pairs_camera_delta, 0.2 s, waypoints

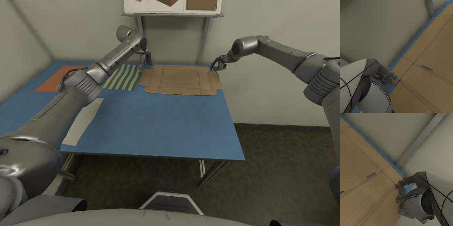R 291 -238 774, 1 64 77, -15 -76 64, 0, tips 27 85 102, 31 119 131, 5 44 71, -11 41 64. L -152 -295 813, -2 69 73, -39 66 -64, 104, tips 9 10 133, 25 -113 135, 6 -113 136, -11 -113 132. Base. Head 5 50. Camera 1285, 0 -64 -77

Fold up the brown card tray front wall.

R: position x=+4 y=-5 z=+4 rotation rx=-0.6 ry=+1.9 rz=+2.3 thumb thumb_x=+0 thumb_y=+1 thumb_z=-1 index index_x=+0 index_y=+0 index_z=+0 middle middle_x=+0 middle_y=+0 middle_z=-1 ring ring_x=+0 ring_y=+0 ring_z=+1 | L: position x=-4 y=-1 z=+3 rotation rx=+0.4 ry=-1.3 rz=-1.5 thumb thumb_x=+0 thumb_y=+0 thumb_z=+0 index index_x=+0 index_y=+0 index_z=+0 middle middle_x=+0 middle_y=+0 middle_z=+0 ring ring_x=+0 ring_y=+0 ring_z=+0 | base forward=+0 left=-1 turn_left=+0.0 | head pan=+0.2 tilt=-0.7
